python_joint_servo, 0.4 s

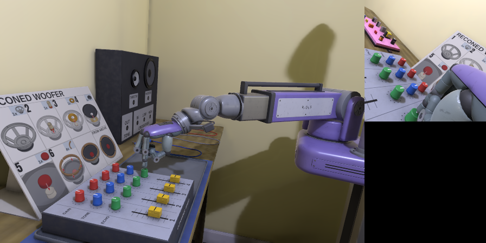R joints -50 89 77 4 -30 1, 500 581 81, 17 33 -93, 64 68 36, 0, tips 22 45 80, 18 49 119, 6 36 87, -9 32 78, -19 32 71. Torso joints 560. Camera 172 1071 332, 42 -88 -22, -89 -44 7
arm.servo_j([-0.874, 1.550, 0.077, 0.078, -0.532, 0.025])
arm.gripper.move(0.000)
arm.move_thumb(0.022, 0.045, 0.080)
arm.move_index(0.018, 0.049, 0.119)
arm.move_middle(0.006, 0.036, 0.087)
arm.move_ring(-0.009, 0.032, 0.078)
arm.move_little(-0.019, 0.032, 0.071)
torso.move(0.560)

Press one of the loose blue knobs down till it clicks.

arm.servo_j([-0.838, 1.553, 0.105, 0.135, -0.541, -0.042])
arm.move_thumb(0.021, 0.045, 0.080)
arm.move_index(0.018, 0.050, 0.119)
arm.move_middle(0.006, 0.036, 0.088)
